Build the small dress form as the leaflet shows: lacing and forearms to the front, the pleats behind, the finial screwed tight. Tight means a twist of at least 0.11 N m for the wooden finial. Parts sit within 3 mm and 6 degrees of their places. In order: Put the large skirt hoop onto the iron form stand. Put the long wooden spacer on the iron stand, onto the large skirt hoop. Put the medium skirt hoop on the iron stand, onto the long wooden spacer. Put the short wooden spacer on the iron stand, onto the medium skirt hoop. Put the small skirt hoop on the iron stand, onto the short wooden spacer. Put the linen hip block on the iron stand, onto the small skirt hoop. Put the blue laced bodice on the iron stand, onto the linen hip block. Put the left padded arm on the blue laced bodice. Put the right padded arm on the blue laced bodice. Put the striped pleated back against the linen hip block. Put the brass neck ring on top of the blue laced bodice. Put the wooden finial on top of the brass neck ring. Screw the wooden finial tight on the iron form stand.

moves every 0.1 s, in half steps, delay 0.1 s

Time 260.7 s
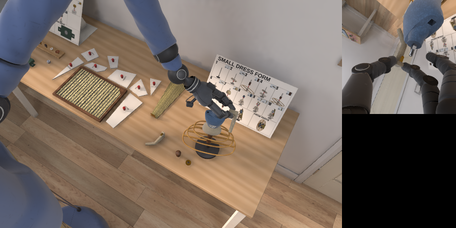C558 R556740401576560476505531595037t500484677i515571678m485516680e456582433

R498500500
hold
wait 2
R496498499
R494502499
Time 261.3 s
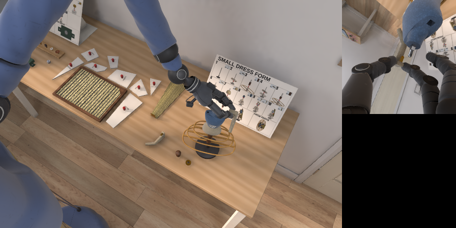C558 R556740401576560476505531595037t500484677i515571678m485516680e456582433

R492504499500498500500
R490506499
R490506499502498500500
R490506499502496498500
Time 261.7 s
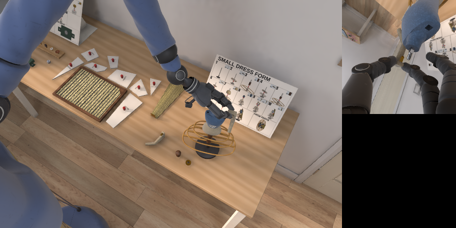C558 R555741401576560477504531595037t500484677i515571678m485516680e457583434

R490504499
R490506499500496500500
R490506501
R490506499500498500500
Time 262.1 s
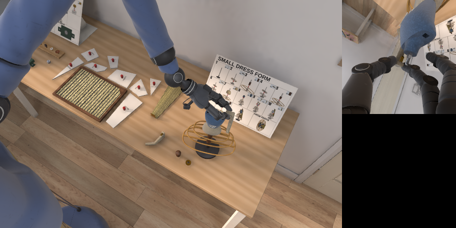C558 R553743401577560479502530595037t500484677i515571678m485516680e457584434

R490506499500498498500
R490506499500496498500
R492506499
R496506498
